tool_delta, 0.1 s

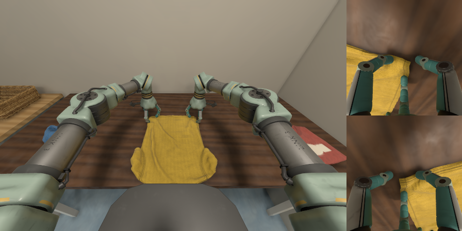R 142 482 552, 0 100 2, -75 1 -66, 57, tips 0 -36 147, 32 18 147, -32 18 147. L -143 482 554, -1 100 2, -74 -2 67, 56, tips 0 36 147, 31 -17 147, -31 -18 147. Base. Head 0 40. Camera 1299, 0 65 76, 100 0 0

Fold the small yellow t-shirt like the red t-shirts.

R502497496501499499499t500500499i500499500m501500500 L502502495500500501501t500501499i500500500m500500500 B500500500
